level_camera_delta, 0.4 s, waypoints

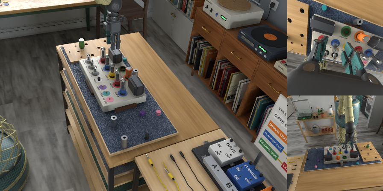R -92 877 1386, 1 100 0, 43 -1 -90, 51. Base. Camera 1096, 6 67 74, 100 -8 0

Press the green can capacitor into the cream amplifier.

R387532617500500501500 B500500500
